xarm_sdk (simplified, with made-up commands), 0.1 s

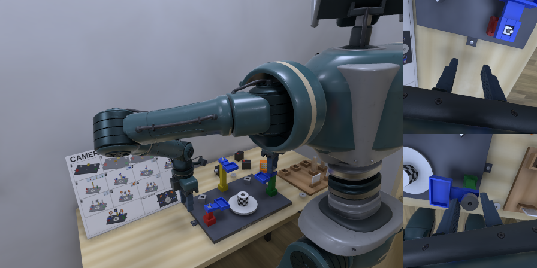R 298 -47 143, 1 -4 -100, 39 -92 4, 35. L 340 308 101, 0 0 -100, -100 1 0, 40. Base. Camera -294 572 662, 81 -43 -40, -49 -87 -6
right.set_servo_cartesian([297.7, -46.9, 142.7, 177.9, 0.2, 22.9])
right.set_gripper_position(272)
left.set_servo_cartesian([339.7, 308.5, 101.4, -180.0, -0.1, -90.8])
left.set_gripper_position(307)
base.move(0.0, 0.0, 0.0)

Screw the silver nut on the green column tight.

right.set_servo_cartesian([297.0, -47.5, 142.7, 178.4, 1.2, 51.4])
left.set_servo_cartesian([339.6, 308.1, 101.7, -179.9, -0.1, -90.8])
base.move(-0.1, 0.0, 0.0)
